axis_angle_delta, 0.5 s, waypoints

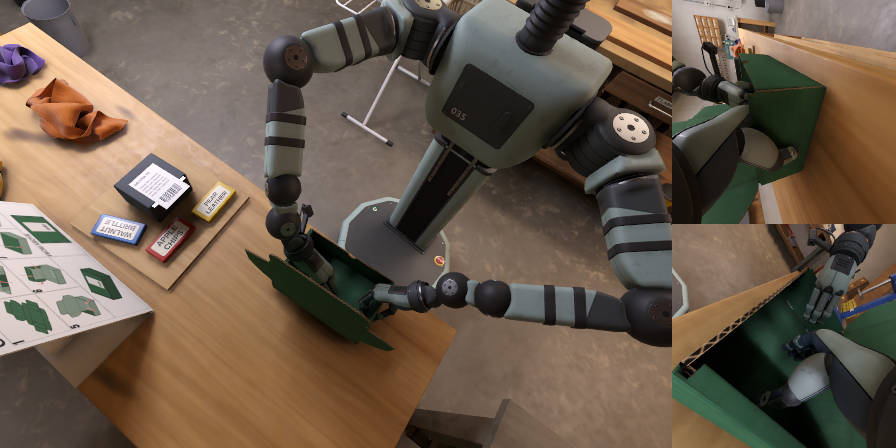R 514 -60 14, 8 2 -100, -10 100 1, 74, tips 11 -3 104, 17 83 106, 3 83 105, -11 83 102. L 496 93 31, 59 6 -80, -11 99 0, 11, tips 13 -31 103, 17 -55 105, 3 -53 105, -10 -52 101. Base. Camera 726 71 805, -40 -22 -89, -65 75 11

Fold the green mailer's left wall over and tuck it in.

right position: -0.3 -0.3 -1.0; rotation: -0.38 0.89 0.25 0.7; gripper: 7.3; thumb: 0.1 0.1 0.0; index: 0.1 0.1 0.0; middle: 0.1 0.0 0.0; ring: 0.0 0.0 0.0
left position: 0.2 0.4 -1.8; rotation: 0.23 -0.57 0.79 0.2; gripper: 0.0; thumb: 0.4 -2.8 -1.5; index: -0.1 2.0 -0.8; middle: 0.0 1.2 -0.5; ring: 0.0 0.3 -0.1
base: 0.0 0.0 0.0
